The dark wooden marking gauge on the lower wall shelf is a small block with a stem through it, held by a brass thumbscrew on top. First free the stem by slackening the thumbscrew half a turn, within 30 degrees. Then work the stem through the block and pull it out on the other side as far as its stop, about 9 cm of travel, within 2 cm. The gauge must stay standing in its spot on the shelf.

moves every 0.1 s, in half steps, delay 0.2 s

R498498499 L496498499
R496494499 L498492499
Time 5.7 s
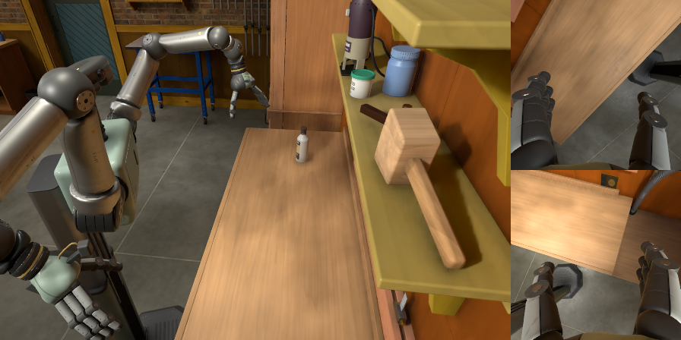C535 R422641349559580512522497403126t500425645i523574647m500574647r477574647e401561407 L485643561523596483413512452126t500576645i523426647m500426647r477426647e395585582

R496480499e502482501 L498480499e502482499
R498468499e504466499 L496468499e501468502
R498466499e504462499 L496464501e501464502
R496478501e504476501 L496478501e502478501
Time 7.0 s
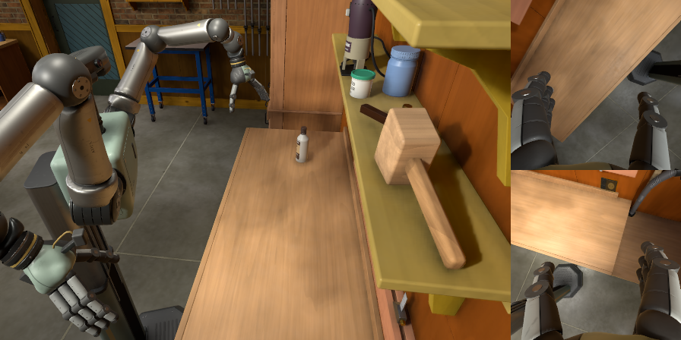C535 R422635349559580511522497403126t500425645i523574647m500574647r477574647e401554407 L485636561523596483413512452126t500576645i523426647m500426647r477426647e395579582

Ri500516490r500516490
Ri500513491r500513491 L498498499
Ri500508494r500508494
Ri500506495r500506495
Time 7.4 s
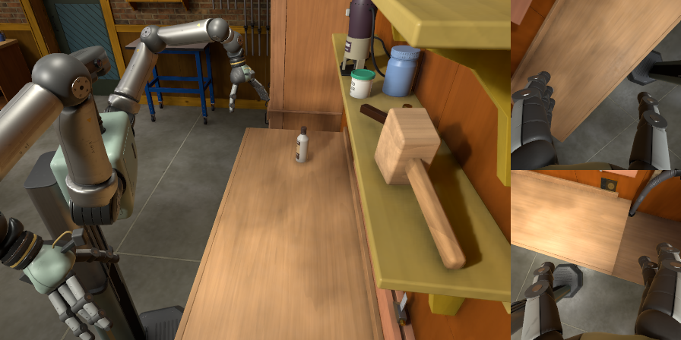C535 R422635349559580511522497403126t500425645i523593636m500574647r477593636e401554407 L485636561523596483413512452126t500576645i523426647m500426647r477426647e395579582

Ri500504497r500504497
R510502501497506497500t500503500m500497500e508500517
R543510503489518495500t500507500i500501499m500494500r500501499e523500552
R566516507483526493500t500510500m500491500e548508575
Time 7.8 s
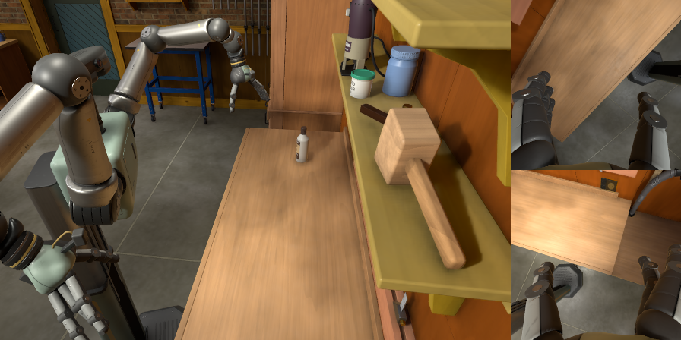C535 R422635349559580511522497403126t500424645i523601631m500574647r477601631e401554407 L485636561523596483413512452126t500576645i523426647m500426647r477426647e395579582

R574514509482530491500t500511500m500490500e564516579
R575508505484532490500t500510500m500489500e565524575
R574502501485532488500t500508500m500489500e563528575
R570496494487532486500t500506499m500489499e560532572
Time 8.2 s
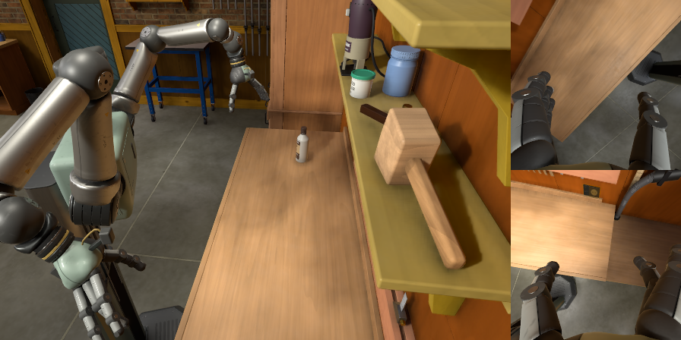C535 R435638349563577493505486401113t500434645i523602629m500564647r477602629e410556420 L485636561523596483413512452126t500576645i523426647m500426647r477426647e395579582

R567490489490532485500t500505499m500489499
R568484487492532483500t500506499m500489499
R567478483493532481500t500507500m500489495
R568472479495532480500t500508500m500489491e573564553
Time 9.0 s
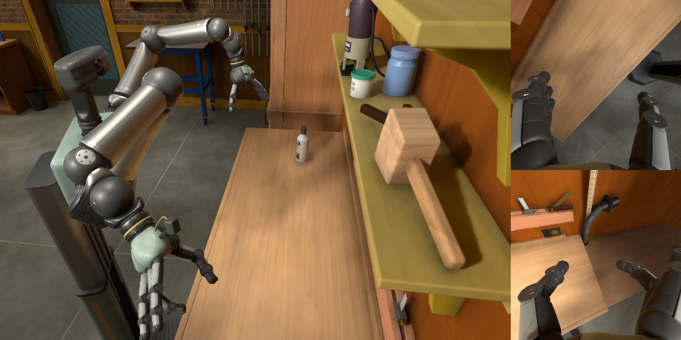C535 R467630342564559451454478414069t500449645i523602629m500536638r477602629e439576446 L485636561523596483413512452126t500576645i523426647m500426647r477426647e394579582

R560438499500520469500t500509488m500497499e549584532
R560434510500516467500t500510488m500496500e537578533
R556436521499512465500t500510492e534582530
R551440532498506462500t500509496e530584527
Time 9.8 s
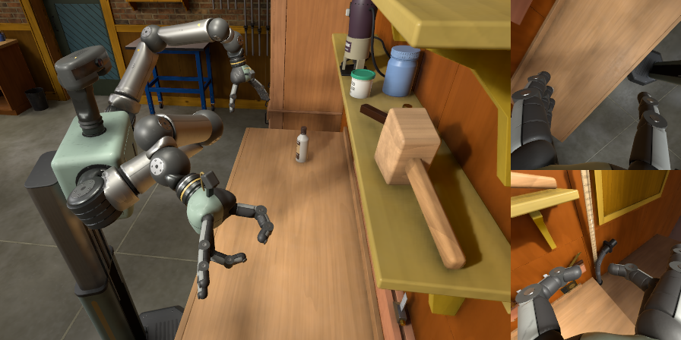C535 R495604347571527435431506428034t500472628i523602629m500524631r477602629e457610459 L485636561523596483413512452126t500576645i523426647m500426647r477426647e394579582

R542454569490488466500e511614513
R540454575487486470500e508616502
R538452576486486474500e512618487
R540452577485486477500e514612464
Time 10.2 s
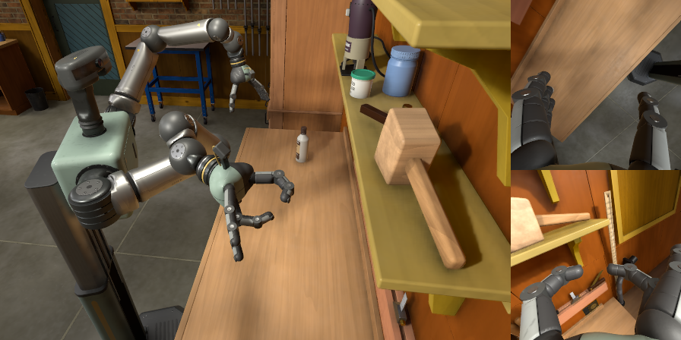C535 R506593361579503439439518423031t500473630i523602629m500523630r477602629e461632463 L485636561523596483413512452126t500576645i523426647m500426647r477426647e394579582

R538450574484486481500e518600447
R539452572485486488500e520574439
R540452575485484494500e512536464
R540450575485484500500e503496495
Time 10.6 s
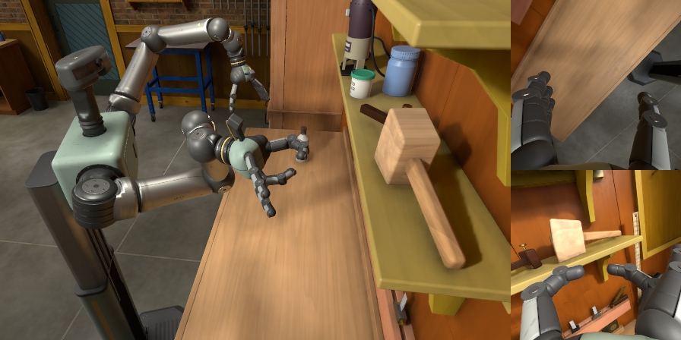C535 R515582380584483448451518415031t500474629i523602629m500523630r477602629e463655456 L485636561523596483413512452126t500576645i523426647m500426647r477426647e394579582

R540448575488484507500
R542448575492486516500
R543454571497488526500
R540462560501488529500
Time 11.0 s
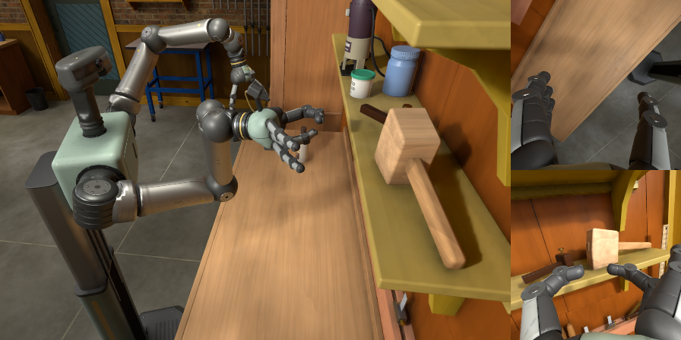C535 R526572397589479460461509408031t500474629i523602629m500523630r477602629e465654453 L485636561523596483413512452126t500576645i523426647m500426647r477426647e394579582

R529472539503492528500e484402521
R521482524504496524500e477416525
R512488518504498518500e475438524
R506492510503498511500e481464518
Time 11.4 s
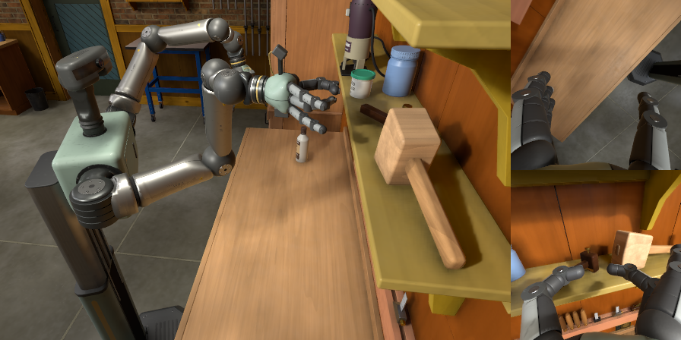C535 R536564410594498466466501406031t500474629i523602629m500523630r477602629e463633458 L485636561523596483413512452126t500576645i523426647m500426647r477426647e394579582

Re492486506
R499498498
hold
hold
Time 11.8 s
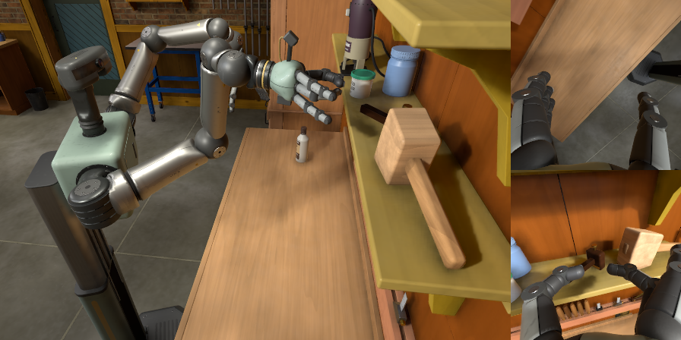C535 R538563413594507467467500406031t500474629i523602629m500523630r477602629e459623462 L485636561523596483413512452126t500576645i523426647m500426647r477426647e394579582

hold
hold
R493498494
R491498494
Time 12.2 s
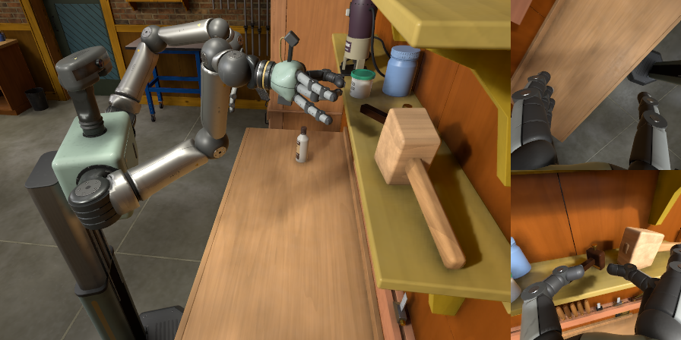C535 R538563413594507467467500406031t500474629i523602629m500523630r477602629e459623462 L485636561523596483413512452126t500576645i523426647m500426647r477426647e394579582

hold
hold
hold
R525504500500496500500
R552508506500492500500
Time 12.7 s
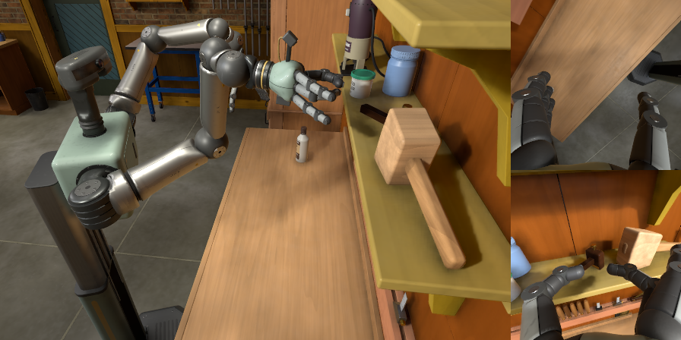C535 R537563413594507467467500406031t500474629i523602629m500523630r477602629e459622462 L485636561523596483413512452126t500576645i523426647m500426647r477426647e394579582

R564512507500492500500
R563510504501490498500e518518478
R562508502501490498500e526524464
R559506497501490498500e531522452
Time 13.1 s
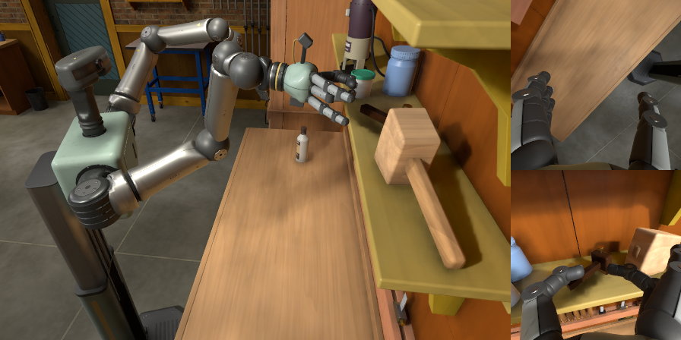C535 R547564415596508471471500404031t500474629i523602629m500523630r477602629e461624460 L485636561523596483413512452126t500576645i523426647m500426647r477426647e394579582

R557504486500490500500
R550500474500492500500
R528498474501494498500
R506498479r500499501
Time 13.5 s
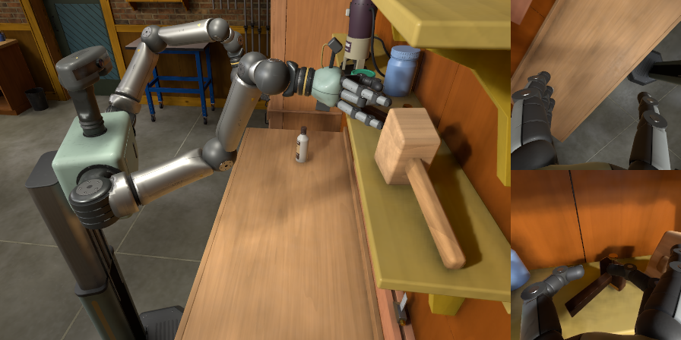C535 R560566415597507477477500403030t500474629i523602629m500523630r477602629e466627451 L485636561523596483413512452126t500576645i523426647m500426647r477426647e394579582

R495498478
R495498472
R496498468
R495500464r500503498
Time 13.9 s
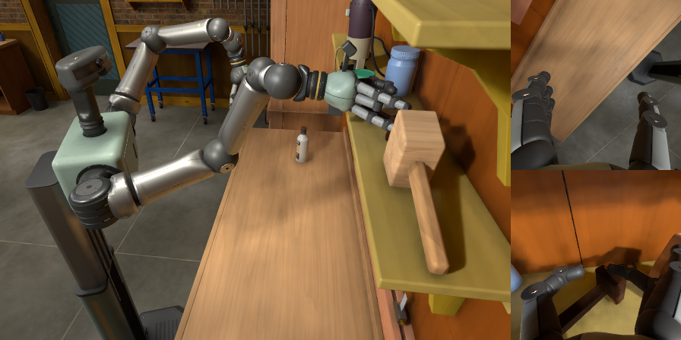C535 R565566410598507481481500402030t500475629i523602629m500523630r477600631e467626448 L485636561523596483413512452126t500576645i523426647m500426647r477426647e394579582

R496500468
R497500472r500505496 L497498495
R496498482
Rr500504497
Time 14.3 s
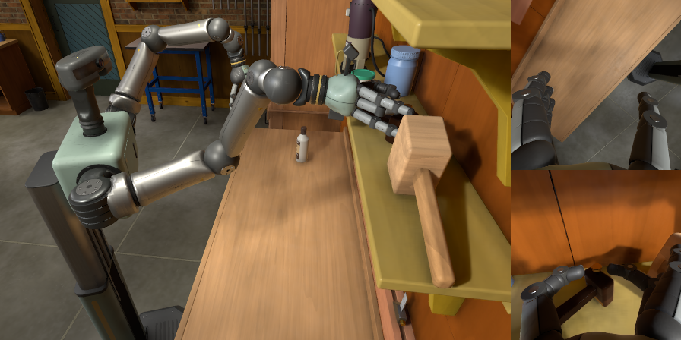C535 R565566405598507481481500402030t500475629i523602629m500523630r477599632e468626446 L485636561523596483413512452126t500576645i523426647m500426647r477426647e394579582

Rr500504497
Rr500504496
Rr500504496
R495498497r500502498
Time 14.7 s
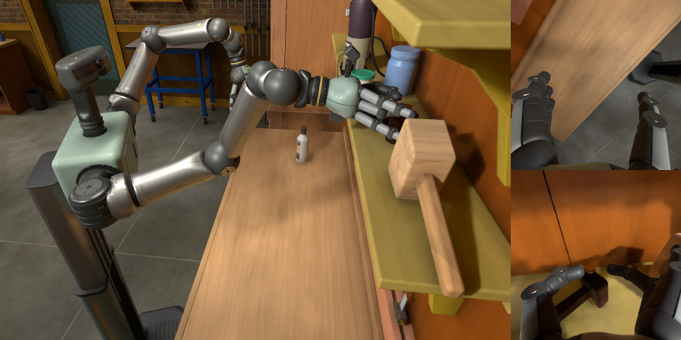C535 R565566403598507481481500402030t500475629i523602629m500523630r477602630e469625445 L485636561523596483413512452126t500576645i523426647m500426647r477426647e394579582

R497500497500502500500r500501499
R505502503500510500500
R514506510500518500500
R514508508500520500500r500502498
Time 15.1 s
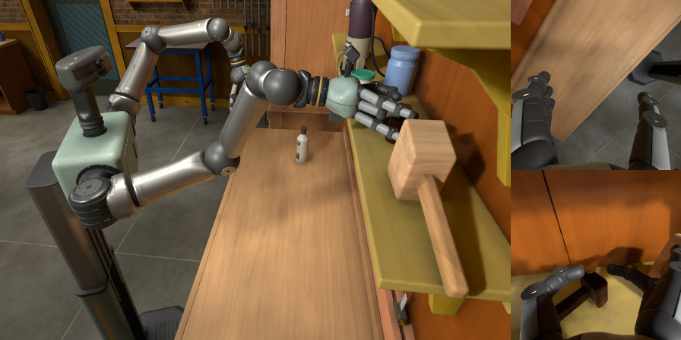C535 R565566403598507480480500402030t500475629i523602629m500523630r477602629e469625445 L485636561523596483413512452126t500576645i523426647m500426647r477426647e394579582

R514510502500520500500r500501499
R509508498500516500500
R503504497500510500500
R499502496
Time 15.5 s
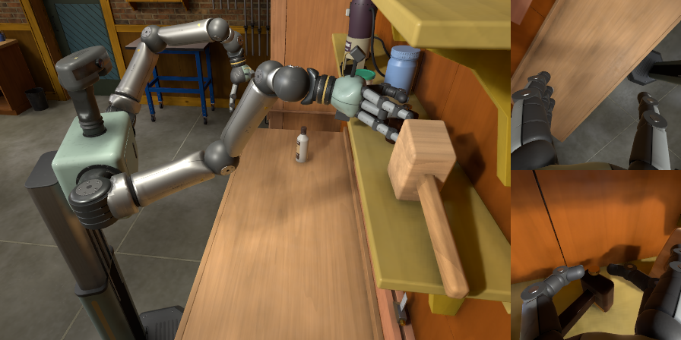C535 R568567404595507468468500405030t500475629i523602629m500523630r477602630e468626447 L485636561523596483413512452126t500576645i523426647m500426647r477426647e394579582

hold
hold
hold
hold
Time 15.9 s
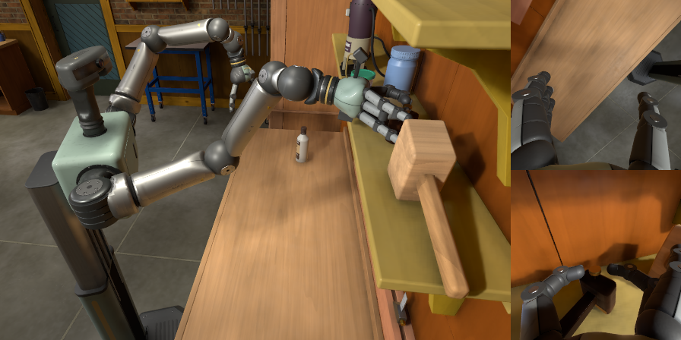C535 R570569404592507462462500407030t500475629i523602629m500523630r477602630e468627447 L485636561523596483413512452126t500576645i523426647m500426647r477426647e394579582

hold
hold
R499498498
hold
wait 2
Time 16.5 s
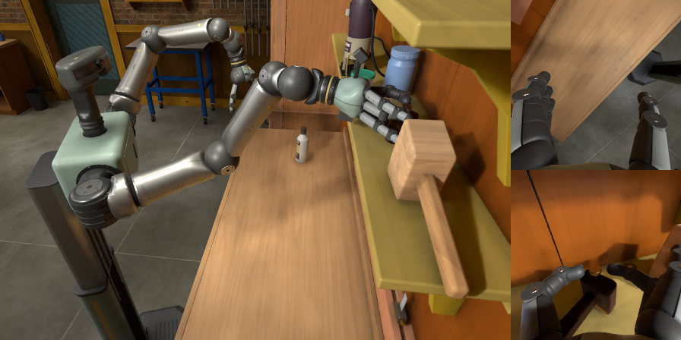C535 R570569404592507462462500407030t500475629i523602629m500523630r477602630e468627447 L485636561523596483413512452126t500576645i523426647m500426647r477426647e394579582

R494498498t500503500m500497500r500501499
Rt500505500m500495500
R494498498
Rt500504500m500495500
Rt500503500m500495500
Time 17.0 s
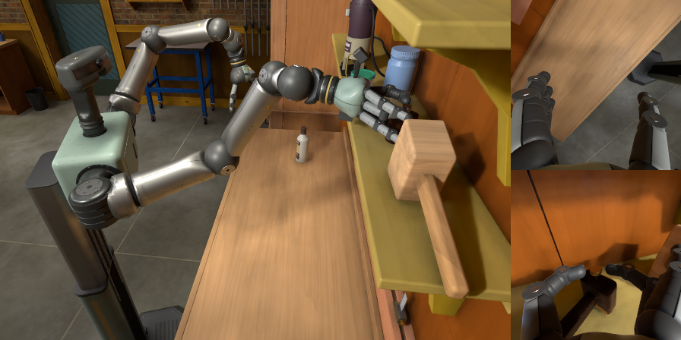C535 R570568404592507462462500407026t500477629i523602629m500521630r477601630e468627447 L485636561523596483413512452126t500576645i523426647m500426647r477426647e394579582

Rt500503499m500495500
Rt500503499m500495500
Rt500504499m500500501
Rt500501500m500501500
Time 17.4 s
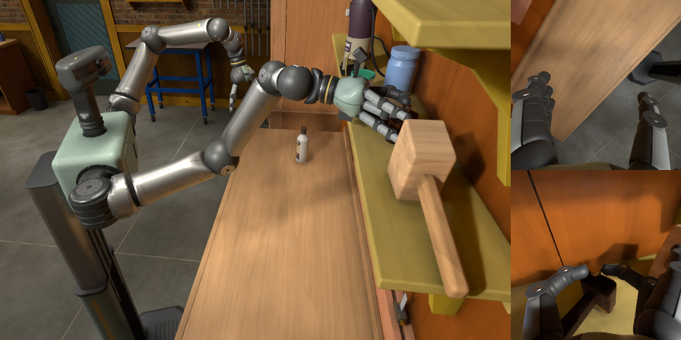C535 R570568404592507462462500407017t500480629i523602629m500515630r477601631e468627447 L485636561523596483413512452126t500576645i523426647m500426647r477426647e394579582

Rt500505497i500498502m500490494r500500499
Rt500510493i500495504m500480487r500497502
Rt500515490i500494505m500474481r500494505
Ri500494505m500477484r500494505
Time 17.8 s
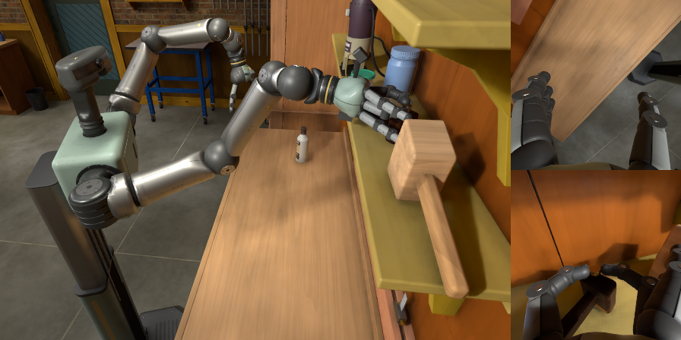C535 R570568404592507462462500407013t500483629i523602630m500513630r477600632e468627447 L485636561523596483413512452126t500576645i523426647m500426647r477426647e394579582

Rt500515492i500494505m500476484r500495503
Ri500493505r500496503
Ri500493505m500475483
R497498497i500493504r500495503
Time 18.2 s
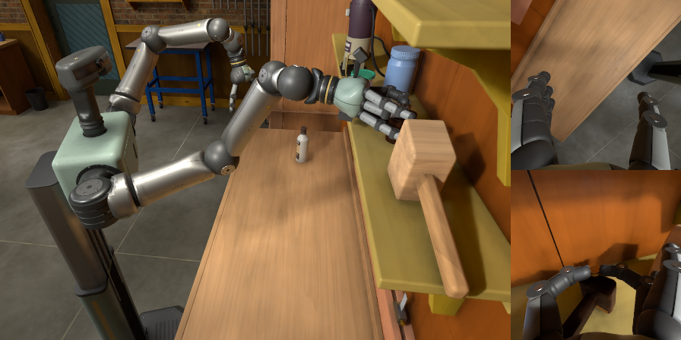C535 R570568404592507462462500407010t500484627i523596635m500512629r477592638e468627447 L485636561523596483413512452126t500576645i523426647m500426647r477426647e394579582

Ri500493504r500498501
R497504497i500493504m500475482
R499518496i500493504r500498501
R501526496i500493504r500496502
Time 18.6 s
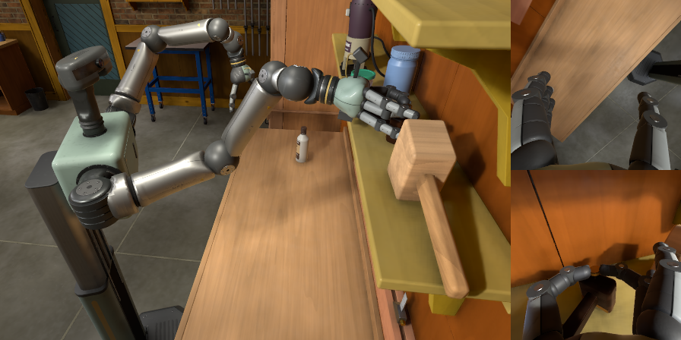C535 R570568404592507462462500407010t500484628i523587640m500512630r477587641e468627447 L485636561523596483413512452126t500576645i523426647m500426647r477426647e394579582

hold
R503518497501494502500t500515490r500496502
R505516495501484502500r500496502
R505516495501476502500
